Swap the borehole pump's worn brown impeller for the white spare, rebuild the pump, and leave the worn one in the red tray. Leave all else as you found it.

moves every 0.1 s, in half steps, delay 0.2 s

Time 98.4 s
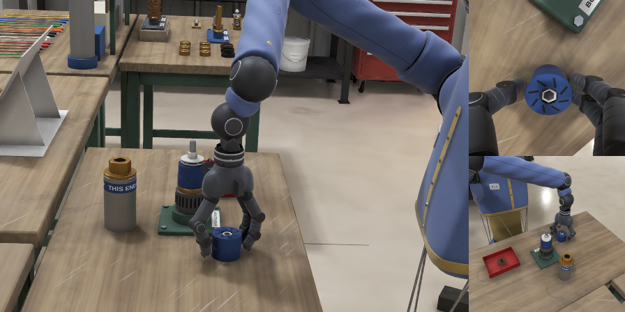C520 R503688611501600500584499554065t500456677i515543678m485543678e527559710

Rt500505500i500495500m500495500
Rt500505500i500495500m500495500
R502496500t500502500i500499500m500499500
R502484500t500506498i500496499m500496499
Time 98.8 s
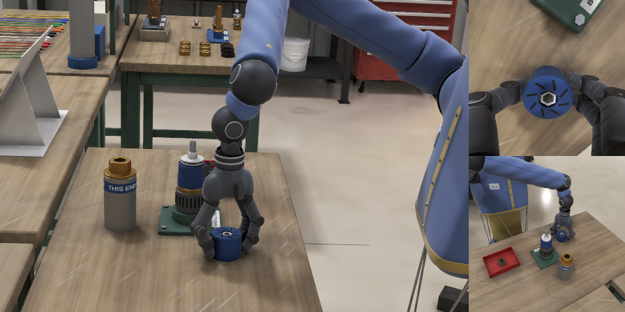C520 R503688611500600500584500553056t500460677i515538678m485538678e527559710

R500468500t500511497i500492498m500492498
R500442502t500513497i500491498m500491498
R498420506i500490498m500490498
R494404514500502500500
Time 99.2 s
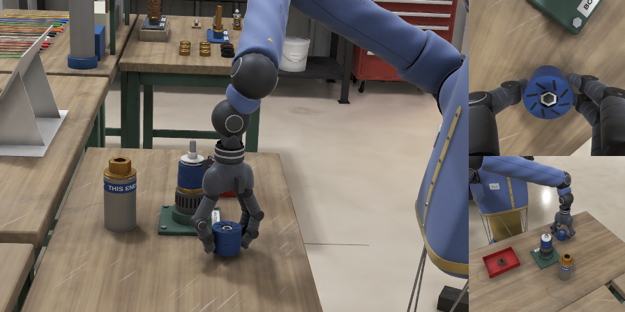C520 R503682612500600500584500554054t500462676i515538678m485538678e529555712

R490398522e534444525
R483398534
R479402540
R475410548
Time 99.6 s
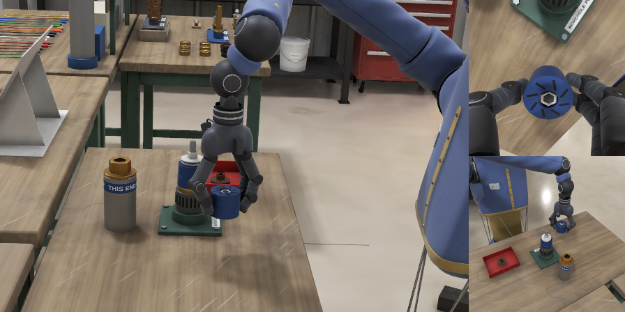C520 R501661617500600500585500553053t500462676i515537678m485537678e536543718

R471414553
R467418559
R467428565e533464537
R463440573e531470539
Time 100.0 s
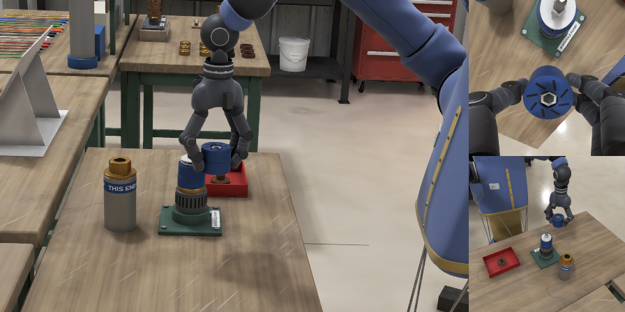C520 R494642629500600499585500553053t500462676i515537678m485537678e544534727

R459450575e523478538
R461476569502502500500e509494534
R469502555e499504530
R481520534e494512520
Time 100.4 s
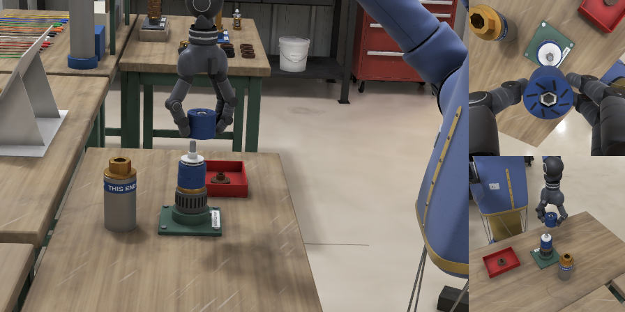C520 R485632645501600499585500552053t500462676i515537678m485537678e549529736

R494522512
R500514502
hold
hold
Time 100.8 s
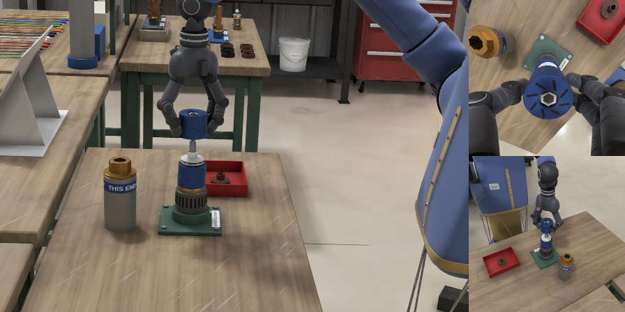C520 R482637650501600500585500552053t500462676i515537678m485537678e548531739

R504510498
R504524498
R504532496
R504532496500502502500
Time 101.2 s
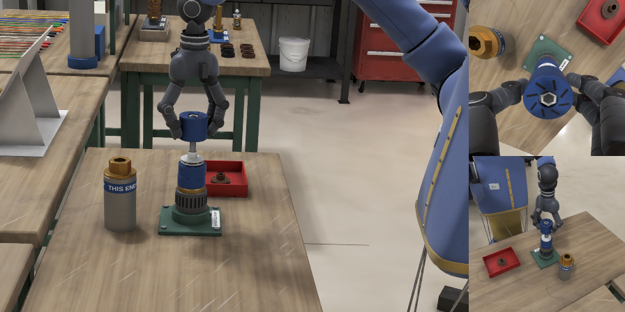C520 R483639650500600500585500552053t500462676i515537678m485537678e547532740

R502526496
R502520498500500500500
R502524498
R502528498
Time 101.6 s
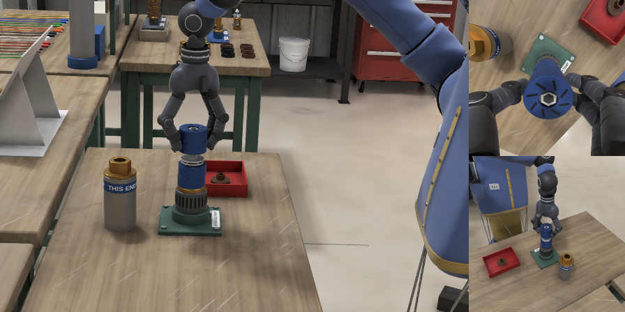C520 R483646650500600500586500552053t500462676i515537678m485537678e544535741

R502524500
R502516500
R502508498
hold
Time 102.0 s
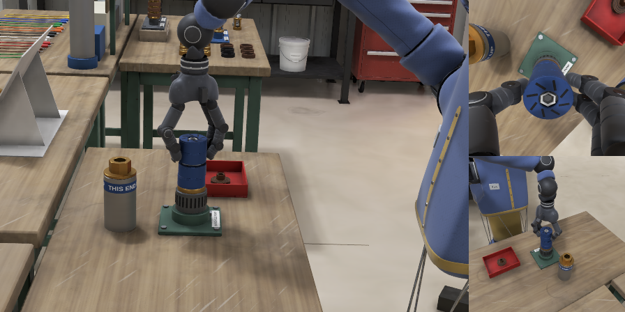C520 R483651650500600500586500552053t500462676i515537678m485537678e541538741

hold
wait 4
R502498496
hold
hold
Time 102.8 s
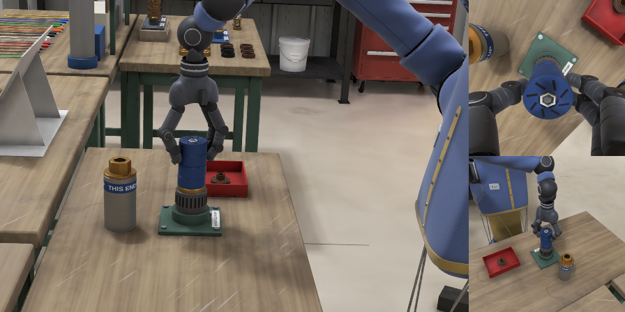C520 R483652650500600500586500552053t500462676i515537678m485537678e541539741

hold
Rt500506499i500495499m500495499
Rt500501500i500499500m500499500
R502496498t500498500i500502500m500502500
R502494498t500499500i500501500m500501500
R502484498t500499500i500502500m500502500
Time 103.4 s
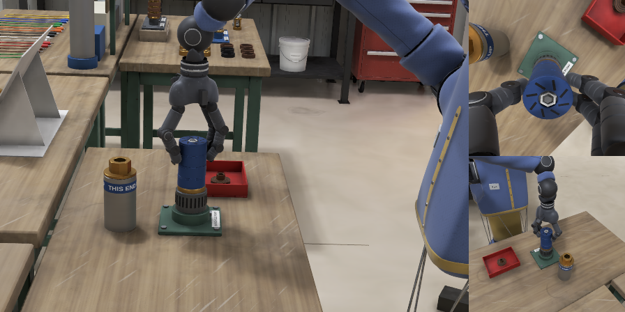C520 R483652650500600500586500552056t500460677i515538678m485538678e541539741

R502468498t500498500i500503500m500503500
R502444498t500490500i500509500m500510500e520474492
R500428496500496500500t500491500m500508500e528464487
R490426494500480500500e528462477
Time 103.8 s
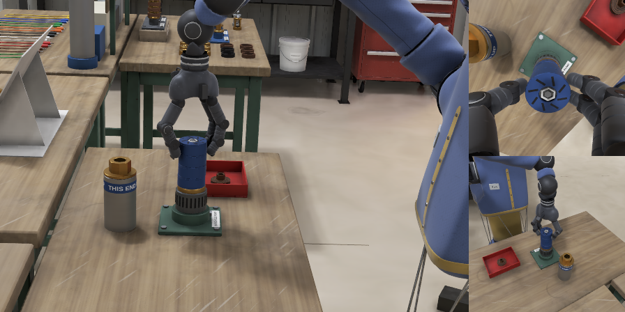C520 R483645650500600500586500552063t500457677i515542678m485542678e544535741

R474436492500460500500e529462461
R450456487500438500500e527464437
R430472483500424500500e518476418
R420490480500414502500
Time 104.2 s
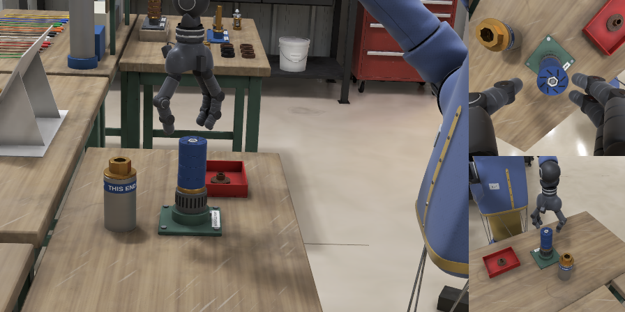C520 R477632648500600500568500574075t500450677i515548678m485548678e551526732

R420506480500408502500
R420520482500406502500
R420532482500402502500
R426546483500404502500e471540435
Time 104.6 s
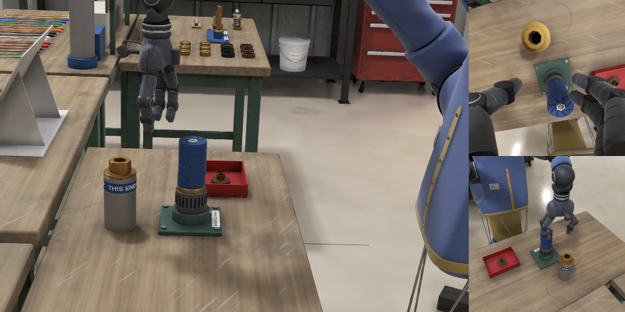C520 R459633645501600500507500600075t500450677i515548678m485548678e551526713

R442558485498418502500e457554463
R460558491498438502500e454556489
R482546496500462504500e466540501
R496524498500482504500
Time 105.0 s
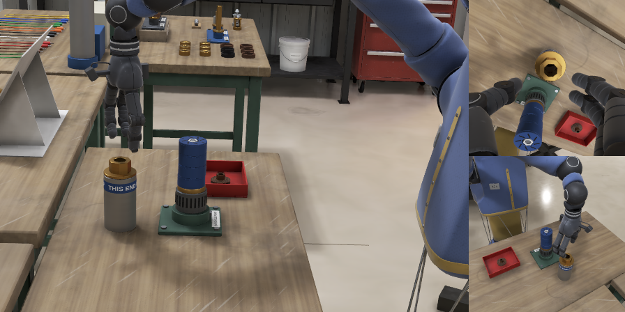C520 R446644642502600500448501585075t500450677i515548678m485548678e544535703

R504508498
hold
R502500498500500500500
hold
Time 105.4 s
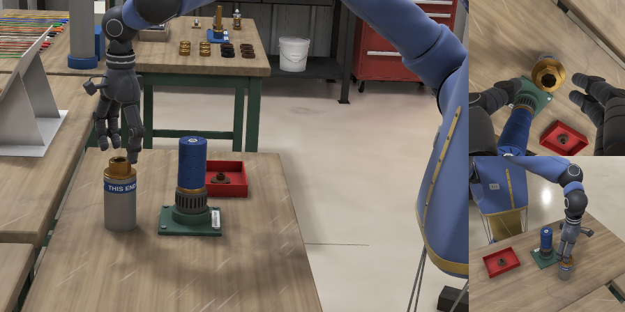C520 R445648642500600500441500581075t500450677i515548678m485548678e543537704

hold
R502508498500498500500
R502524498500496500500
R502546498500494500500
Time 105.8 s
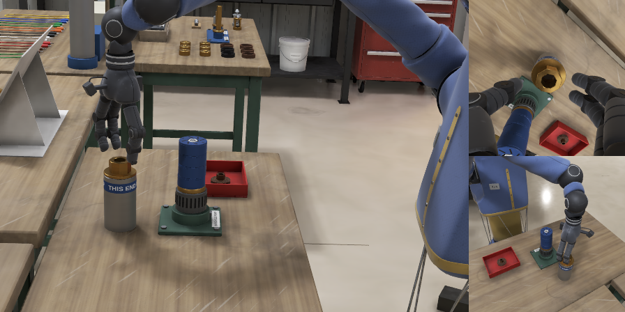C520 R445649642500600500440500580075t500450677i515548678m485548678e542537704

R502560498500490500500
R502562498500490500500
R502554498500492502500t500504500i500496500m500496500
R504538500t500505500i500495500m500495500e478528508
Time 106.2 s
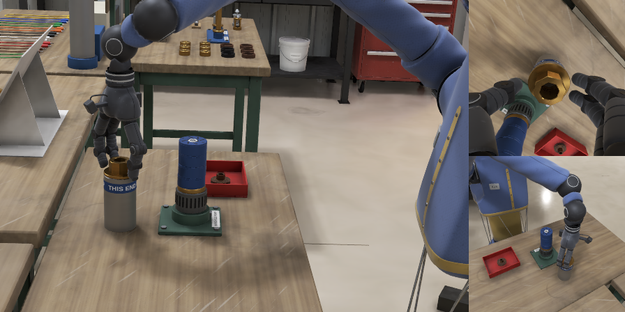C520 R445661641501600500435500576075t500450677i515548678m485548678e538542705

R504522500t500505500m500495500e480526510
R502508498t500505500i500500501m500500501
R502502498t500505500i500501500m500501500
Rt500505500
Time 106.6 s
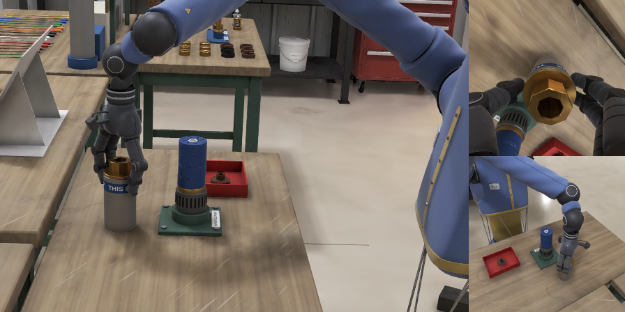C520 R445667642500600500434500575067t500456677i515545678m485545678e536546707

Rt500505500
Rt500506499i500494499m500494499
Rt500518495i500483497m500483497
Rt500530490i500474495m500473495
R502498498500498500500t500533488i500472494m500472494
R502496498t500534488i500472494m500471494
R502496498500500500500i500472494
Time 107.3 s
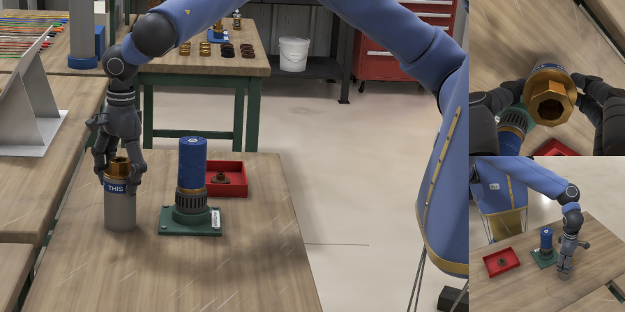C520 R445667641500600500434500575060t500461676i515543678m485544678e536546707

R502494500m500472494
R500482500
R500466500
R504434500
R508406500500498500500
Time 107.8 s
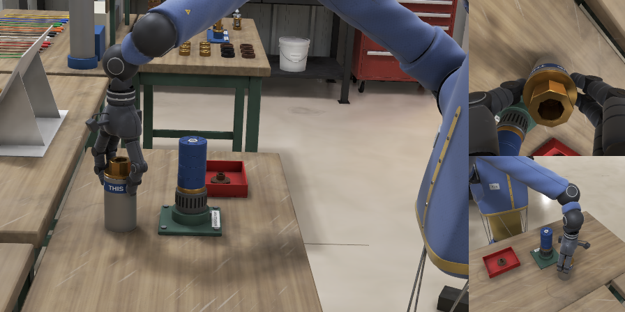C520 R445666642500600500434500575060t500461676i515543678m485544678e536545707

R514380500
R520378500500498500500
R528384503500496500500
R534390507
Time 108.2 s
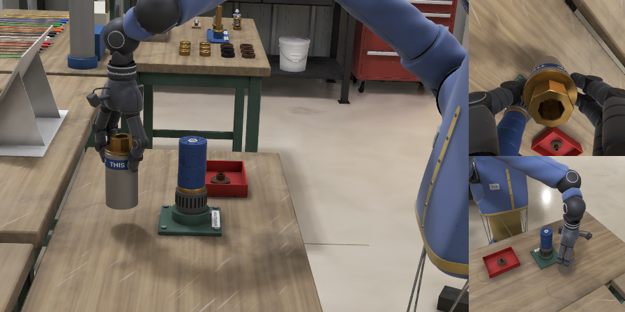C520 R447647642500600500433501574060t500461676i515543678m485544678e545534706

R542394509502498500500
R552398509502496500500
R566406511
R576414513500498500500e549454533
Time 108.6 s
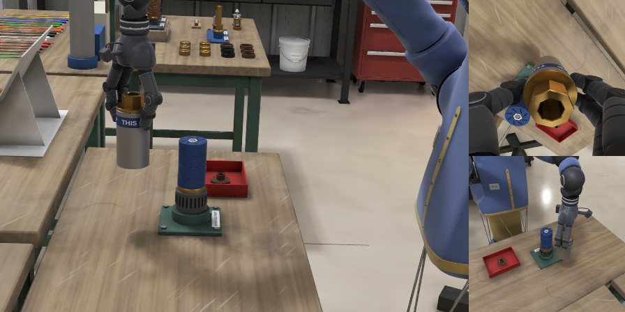C520 R454625644500600500431500573060t500461676i515543678m485544678e557521707

R586430516500496500500e547458545
R590450518e549460547
R584480516500498498500e535472549
R570508511e517488546
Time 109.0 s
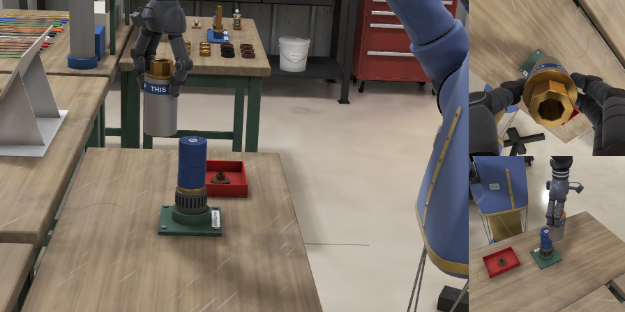C520 R471610647499600500429499571060t500461676i515543678m485544678e570510718

R540524507e497502528
R516524500e488508510
R506512498e488506500
Re494504496
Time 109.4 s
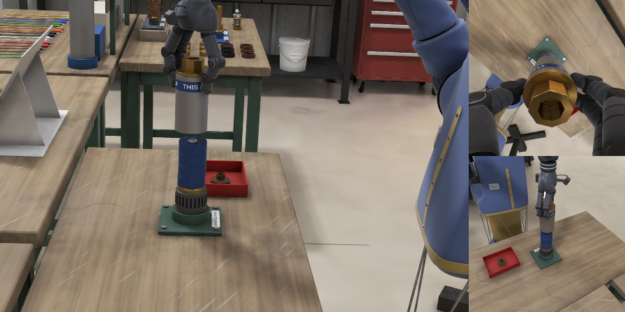C520 R483613650499600500429500570060t500461676i515543678m485544678e571509726

hold
hold
hold
hold
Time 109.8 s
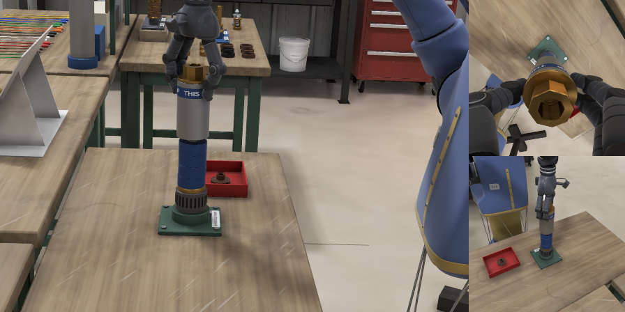C520 R483614650500600500429500570060t500461676i515543678m485544678e571509727

R502500496
R504506494
R504510496
R502508496
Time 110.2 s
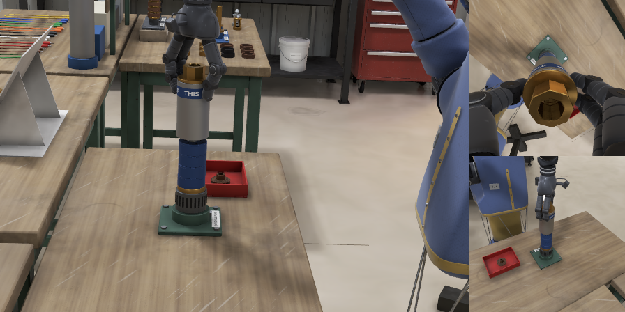C520 R483616649500600500429500570060t500461676i515543678m485544678e570510727

R502506498
R502504498
R504500498
hold
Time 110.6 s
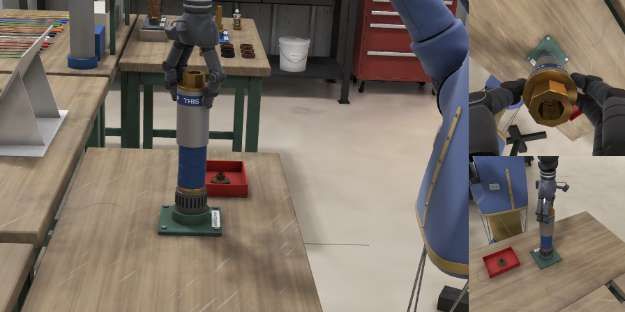C520 R483619649500600500429500570060t500461676i515543678m485544678e569511728

hold
hold
hold
R500502496
R502514498
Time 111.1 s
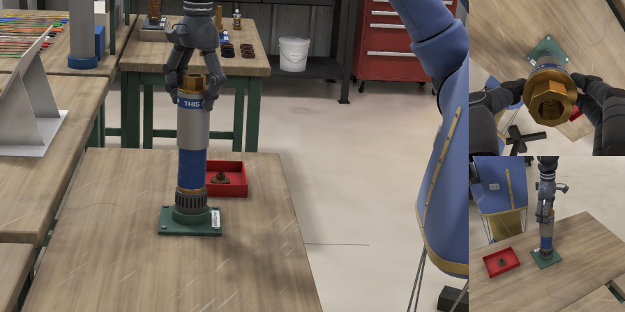C520 R484620649500600500429500570060t500461676i515543678m485544678e568511728

R502530498
R502540498
R500546498
R502544500
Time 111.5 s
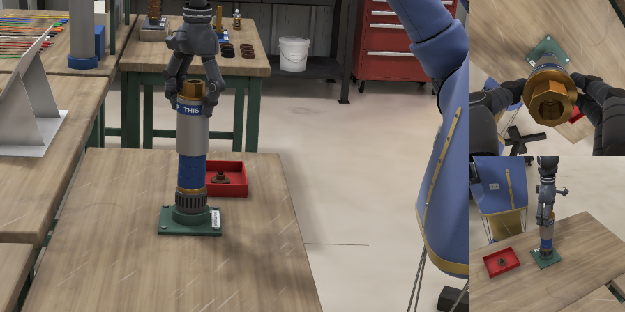C520 R483626649500600500429500570060t500461676i515543678m485544678e565514729

R502544500
R502540498
R502530498
R502518498
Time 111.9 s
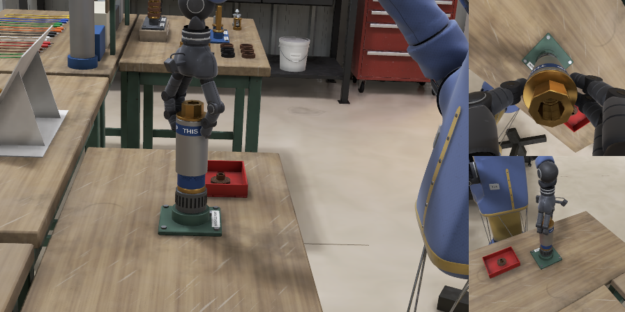C520 R483638649500600499429501570060t500461676i515543678m485544678e559519731

R502510498
R502508498502504500500
R500500500502528502500
R498500500500558500500
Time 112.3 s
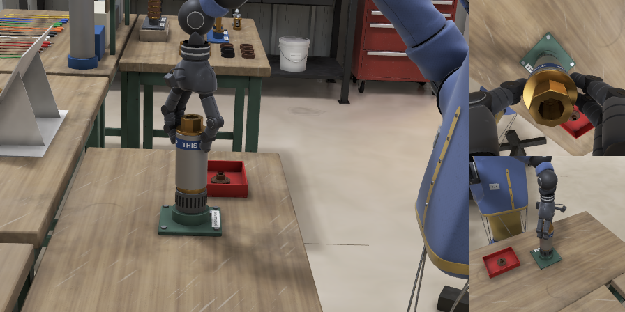C520 R484644649500600500429501571060t500460676i515542678m485542678e557521731

R498500500500582500500
R498500500500598500500e466534517
R498500500500604500500
R498500500500608500500e466538519
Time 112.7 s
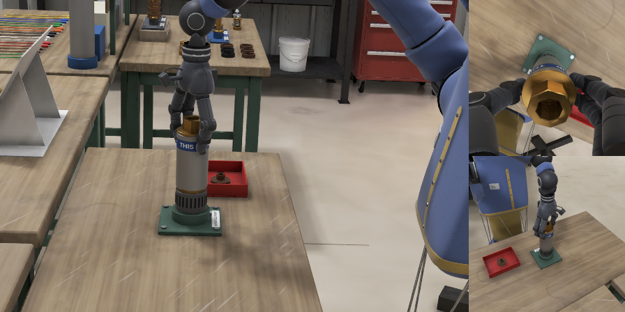C520 R483644649500600500469500595060t500460676i515542678m485542678e552526735

R498500500500604500500
R500500500500602500500e470538517
R500500500500600500500e472536515
R500500500500602500500e472536515
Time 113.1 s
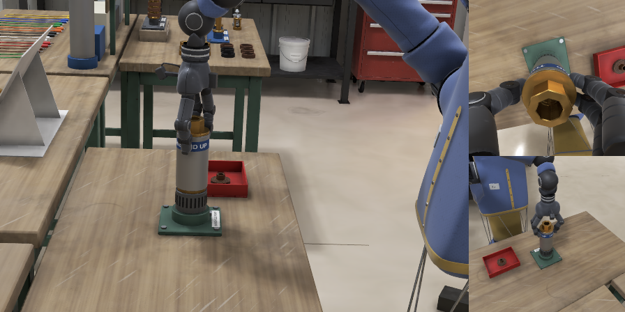C520 R483644649500600500545500589060t500460676i515542678m485542678e546533739

R500500500500602500500e472536515
R502500500500600500500e476534516
R502500500500600500500
R502500500500600500500e478532512
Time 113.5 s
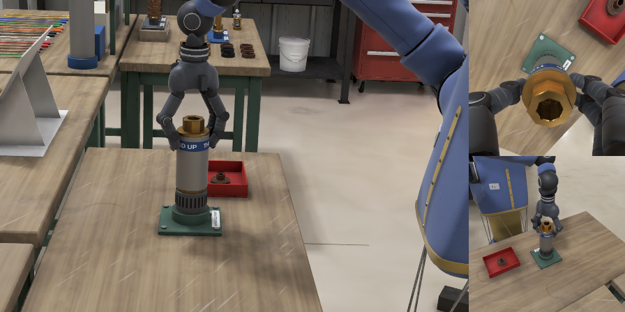C520 R482644649500600500594500534060t500460676i515542678m485543678e541540743

R502500500500600500500
R502500498500600500500e480530510
R502500498500596500500
R502500498502590500500e486524504
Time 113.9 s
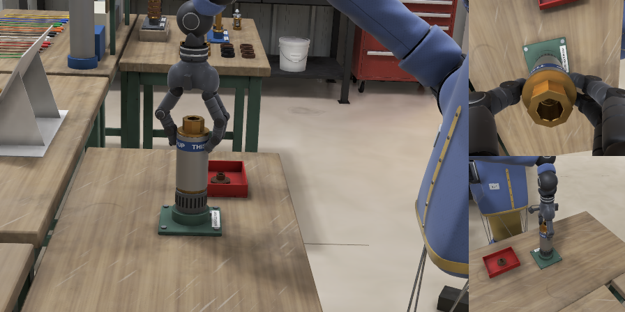C520 R482644650500600500592500460060t500460676i515542678m485543678e537546745

R502500498502590500500e500500496
R502500496500592502500e502496496
R502500496500594502500
R502500496500592500500e498504498
